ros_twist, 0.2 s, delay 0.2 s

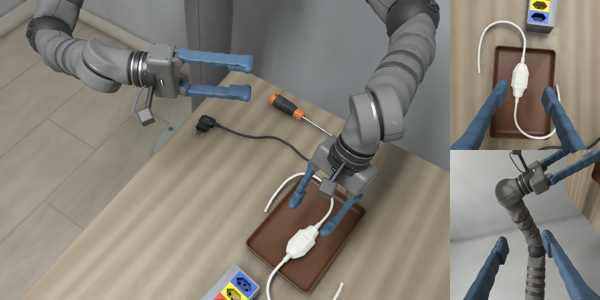R 531 115 307, 5 100 2, -6 2 -100, 60. L 687 269 114, 23 -19 -95, -66 -75 -1, 62. Camera 1016 109 819, -55 -2 -84, -8 100 2

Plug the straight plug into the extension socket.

right_twist: {linear: {x: 0.000, y: 0.000, z: 0.000}, angular: {x: 0.00, y: 0.00, z: 0.00}}
right_gripper: {position: 0.060}
left_twist: {linear: {x: -0.021, y: 0.003, z: 0.042}, angular: {x: 0.00, y: 0.00, z: 0.00}}
left_gripper: {position: 0.062}
